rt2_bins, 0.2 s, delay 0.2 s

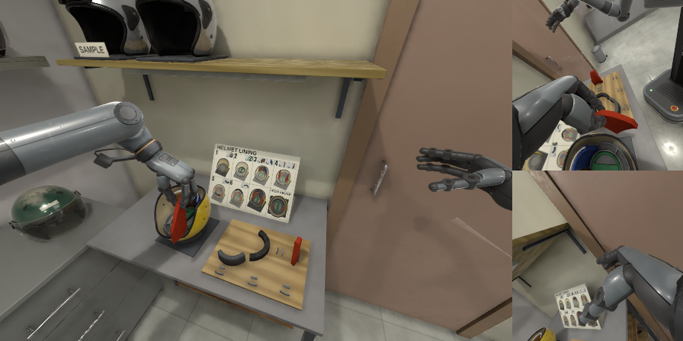R 477 -394 384, 46 86 -23, 89 -45 10, 96, tips 17 -13 122, 29 106 123, 6 107 125, -18 107 121. L 517 191 262, -7 3 -100, 8 100 2, 6, tips 16 -32 124, 24 -54 125, 6 -55 125, -14 -43 56. Base. Camera 138 -2 612, 83 -2 -55, -2 -100 0

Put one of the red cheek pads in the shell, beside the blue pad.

0 127 128 127 128 128 128 0 128 128 128 128 128 128 128 128 128 128 128 128 149 134 117 118 119 111 255 127 129 128 128 128 128 128 127 128 128 128 128 128 128 128
